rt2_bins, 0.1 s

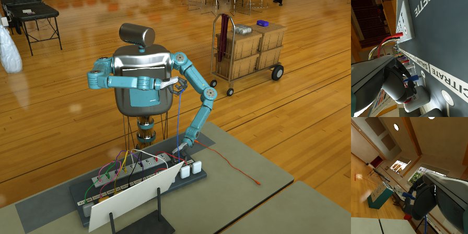R 492 191 496, 12 73 -67, 12 66 74, 2, tips 18 34 107, 19 56 107, 6 45 62. L 597 149 67, 84 0 -54, 0 100 0, 1, tips 16 -34 106, 19 -55 108, 6 -45 63. Base. Camera 1916 -101 1244, -84 14 -53, 17 99 0

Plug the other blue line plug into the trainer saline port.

0 129 128 128 128 128 128 255 128 128 128 128 128 128 128 128 128 129 128 128 128 128 128 254 128 128 128 128 128 128 128 128 128 128 128 128
